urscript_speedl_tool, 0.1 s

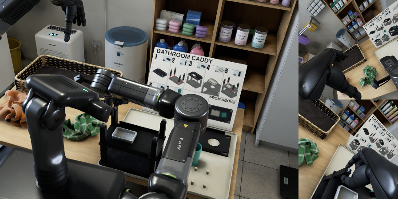R -81 799 1004, 2 100 1, 33 -2 94, 11, tips 16 29 124, 16 64 126, 7 45 62, -10 43 56, -22 42 51. L -204 473 986, 0 100 0, -23 0 -97, 96, tips 15 12 123, 21 -106 124, 4 -106 125, -13 -107 122, -28 -104 102. Base. Camera 996, 4 59 80, 100 -6 0

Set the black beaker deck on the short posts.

speedl(in_tool([-0.069, 0.030, -0.105, 0.00, 0.00, 0.00]), a=5) # right
rq_move(199) # right
set_thumb([0.000, 0.000, 0.000]) # right
set_index([0.000, 0.012, 0.000]) # right
set_middle([0.000, 0.000, 0.027]) # right
set_ring([0.000, -0.007, 0.022]) # right
set_little([0.000, -0.001, 0.016]) # right
speedl(in_tool([0.000, 0.000, 0.000, 0.00, 0.00, 0.00]), a=5) # left
rq_move(0) # left
set_thumb([0.000, 0.000, 0.000]) # left
set_index([0.000, 0.000, 0.000]) # left
set_middle([0.000, 0.000, 0.000]) # left
set_ring([0.000, 0.000, 0.000]) # left
set_little([0.000, 0.000, 0.000]) # left
set_base([0.000, 0.000, 0.00])
